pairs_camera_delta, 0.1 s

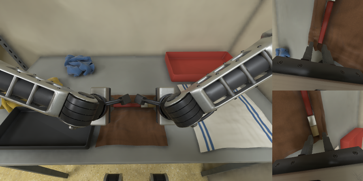R 81 52 454, -9 6 99, 0 -100 6, 28. L -99 52 453, 9 6 99, 1 100 -6, 26. Base. Head 0 49. Camera 418, 0 -66 -75

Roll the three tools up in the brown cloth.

R: position x=+0 y=+6 z=-16 rotation rx=-3.2 ry=+0.0 rz=+0.0 grip=+2 | L: position x=+0 y=+5 z=-16 rotation rx=-2.7 ry=+0.0 rz=+0.0 | base forward=+0 left=+0 turn_left=+0.0 | head pan=+0.0 tilt=+0.2
